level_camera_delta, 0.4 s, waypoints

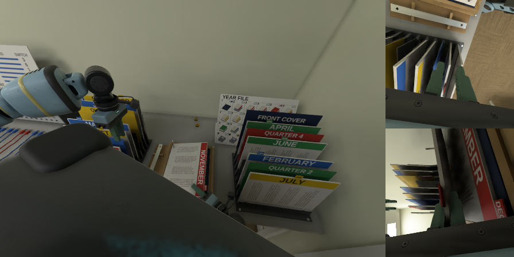R 9 619 245, -67 18 72, 23 97 -3, 5. L -278 389 349, -4 99 -15, -13 -15 -98, 21. Base. Head 30 45. Camera 681, 0 71 71, 100 0 0

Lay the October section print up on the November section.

R500499500501500500495 L378508513499500499500 B500500500
